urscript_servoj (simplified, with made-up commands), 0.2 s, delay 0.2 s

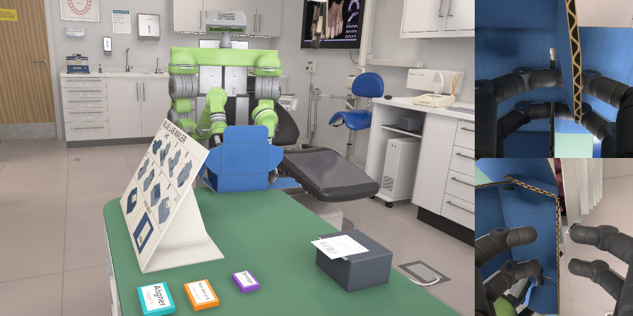R joints -23 -16 74 80 51 -145 -111, 512 -46 816, 46 6 -89, -88 -13 -46, 28, tips 18 -22 131, 18 22 130, -18 22 131, -18 -21 131. L joints -11 13 69 32 61 -149 -10, 579 97 743, 2 -1 -100, -14 99 -1, 0, tips 18 8 128, 18 -4 128, -18 -7 129, -18 7 129. Torso joints 468. Base. Camera 1883 -158 1216, -96 12 -27, 11 99 3
right: servoj([-0.4056, -0.2861, 1.2998, 1.4033, 0.8819, -2.5387, -1.9410])
right: rq_move(198)
right: set_thumb([0.018, -0.022, 0.131])
right: set_index([0.018, 0.022, 0.130])
right: set_middle([-0.018, 0.022, 0.131])
right: set_ring([-0.018, -0.021, 0.131])
left: servoj([-0.1985, 0.2318, 1.1989, 0.5645, 1.0653, -2.5994, -0.1675])
left: rq_move(255)
left: set_thumb([0.018, 0.008, 0.128])
left: set_index([0.018, -0.004, 0.128])
left: set_middle([-0.018, -0.007, 0.129])
left: set_ring([-0.018, 0.007, 0.129])
set_torso([0.468])
set_base([0.000, 0.000, 0.0000])

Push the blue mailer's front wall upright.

right: servoj([-0.4108, -0.2732, 1.1445, 1.5175, 0.7533, -2.3848, -2.0447])
right: rq_move(224)
right: set_thumb([0.018, -0.015, 0.131])
right: set_index([0.018, 0.016, 0.130])
right: set_middle([-0.018, 0.016, 0.131])
right: set_ring([-0.018, -0.016, 0.131])
left: servoj([-0.1974, 0.2339, 1.1865, 0.5646, 1.0619, -2.5940, -0.1727])
left: set_thumb([0.018, 0.005, 0.127])
left: set_index([0.018, 0.001, 0.125])
left: set_middle([-0.018, 0.001, 0.126])
left: set_ring([-0.018, -0.001, 0.126])
set_base([0.000, 0.000, 0.0004])
